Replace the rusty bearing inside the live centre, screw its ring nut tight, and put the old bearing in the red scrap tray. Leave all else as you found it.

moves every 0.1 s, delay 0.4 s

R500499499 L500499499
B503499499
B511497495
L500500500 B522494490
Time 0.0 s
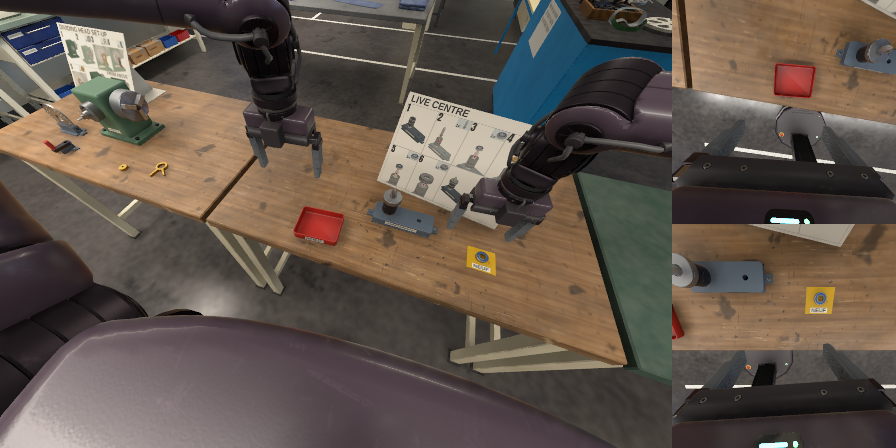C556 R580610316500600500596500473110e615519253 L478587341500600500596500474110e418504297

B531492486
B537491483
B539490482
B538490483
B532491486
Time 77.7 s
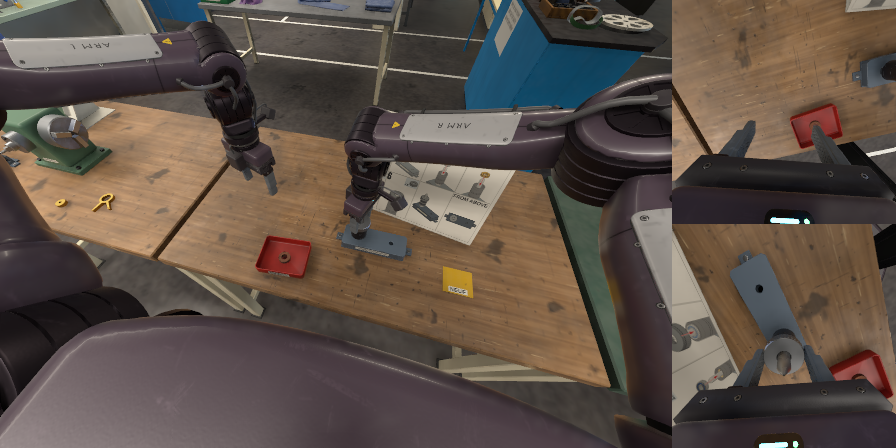C556 R519635339500600500433500425056e570537291 L454613354500600500582500442080e403528302

R501499499500550500500e496501501
R501499499500550500500e496501501
R501499499500551500500e495500501
R501499499500551500500e496501501
R501499499500550500500e496501501
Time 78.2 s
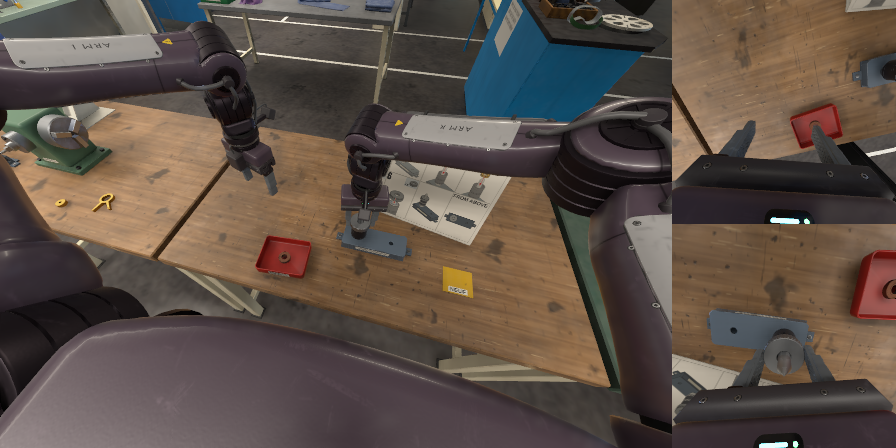C556 R519635339500600500401500514056e572541292 L454613354500600500582500442080e403528302

R501499499500550500500e496501501
R501499499500551500500e496501501
R501499499500551500500e495500501
R501499499500550500500e496501501
R501499499500550500500e495500501
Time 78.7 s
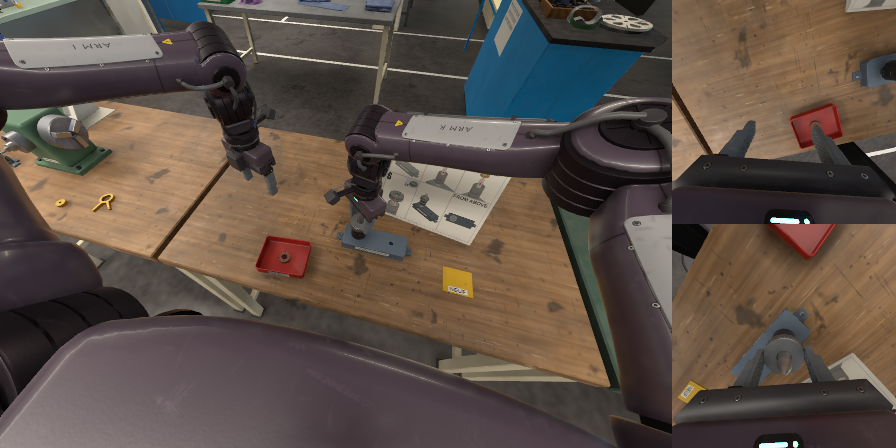C556 R519635339500600500456500590056e572541292 L454613354500600500582500442080e403528302

R501499499500551500500e496501501
R501499499500551500500e496502501
R501499499500550500500e495500501
R501499499500549500500e497502501
R501499499500545500500
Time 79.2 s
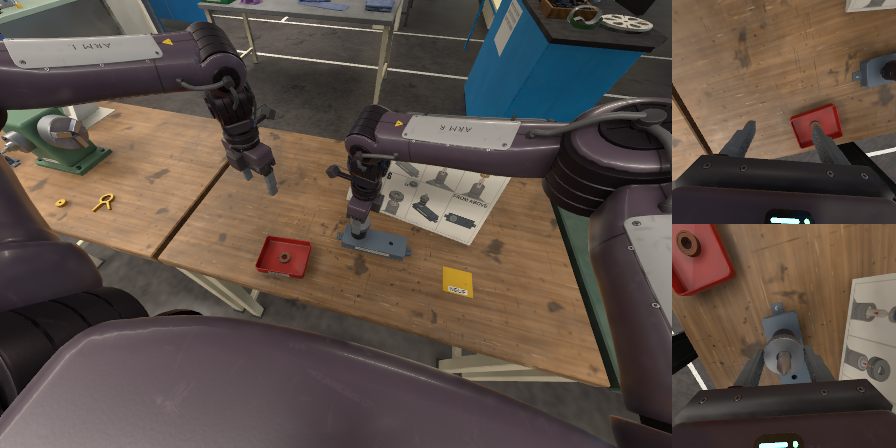C556 R519635339500600500550500587056e572541292 L454613354500600500582500442080e403528302

R501499498500540500500
R501499498500534500500
R501499499500529500500e497505501
R501500498500522500500
R501499498500515500500
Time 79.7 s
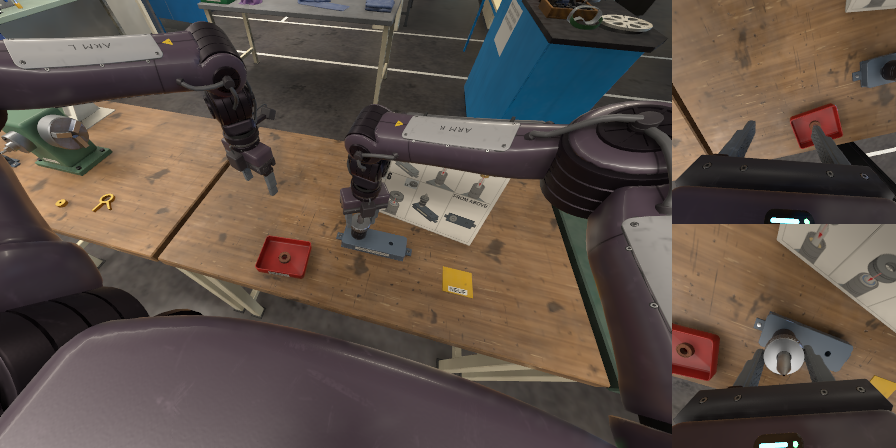C556 R519636339500600500599500512056e572542292 L454613354500600500582500442080e403528302

R500499498500509500500
R501500498
hold
hold
R501500498500502500524
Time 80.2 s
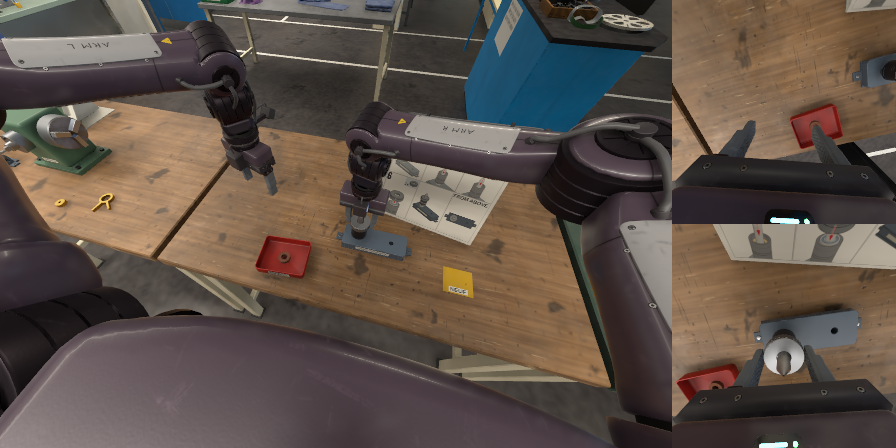C556 R519635339500600500594500466057e573545292 L454613353500600500582500442080e403528302

hold
hold
hold
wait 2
R500498499500500500500
hold
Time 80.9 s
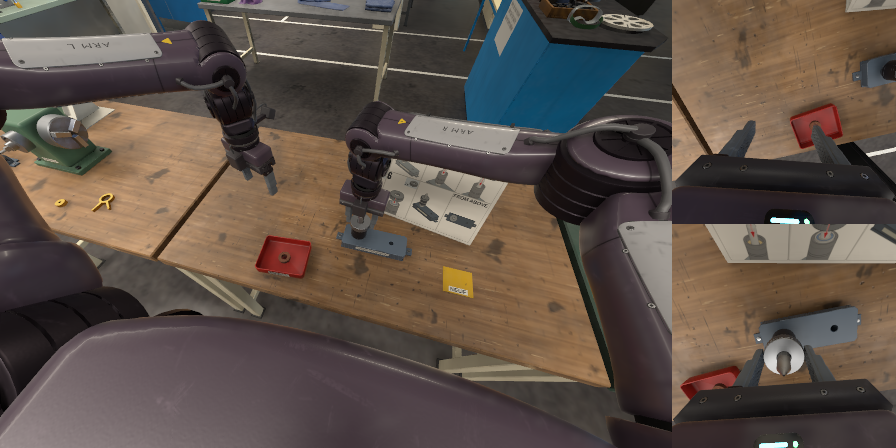C556 R520635339500600500593500464057e573545292 L454613353500600500582500442080e403528302

R500493498500499500500
R501482498500498500500e498488499
R502472498500496500500e498477497
R503468498500493500500e498472495
R510469494500491500500e504470492
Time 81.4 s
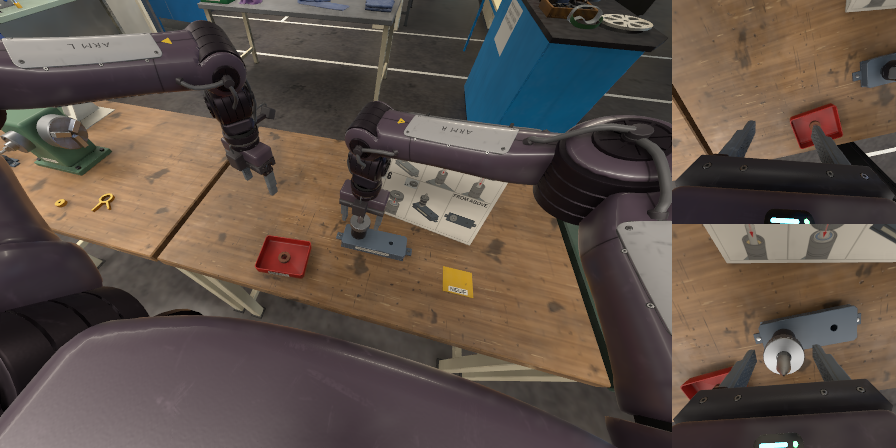C556 R519635339500600500593500463080e573545292 L454613354500600500582500442080e403528302

R521474489500491500500e517474489
R533480485500491500500e528481486
R542486481500489500500e532479481
R547490479500488500500e535481477
R547492478499488500500e536488476
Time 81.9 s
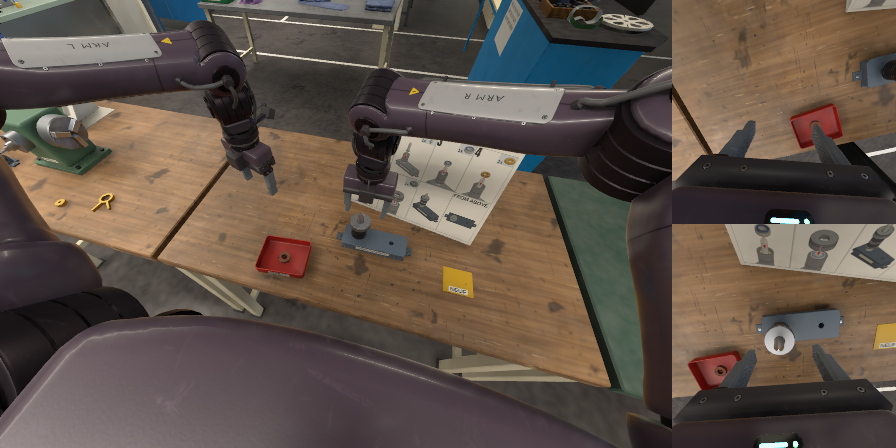C556 R523620337500600500597500474080e575533289 L454613353500600500582500442080e403528302

R546493478499489500500e535493475
R546493478500491500500e534495472
R545494479500494500500e530496472
R542494480
R535495483
